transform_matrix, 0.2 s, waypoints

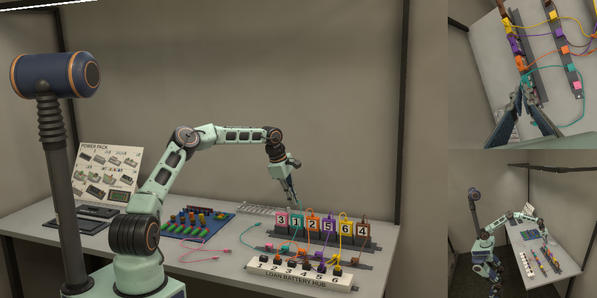R 742 -54 1004, 27 -15 -95, -96 -16 -25, 5. Base. Camera -632 -895 1644, 73 63 -26, 64 -77 -6
matrix: 0.112 -0.956 0.271 0.742 -0.975 -0.158 -0.154 -0.054 0.190 -0.247 -0.950 1.004; gripper: 0.005
base: 0.000 0.000 0.000

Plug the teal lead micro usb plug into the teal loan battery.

matrix: 0.115 -0.954 0.278 0.743 -0.968 -0.171 -0.186 -0.059 0.225 -0.247 -0.943 0.996; gripper: 0.004
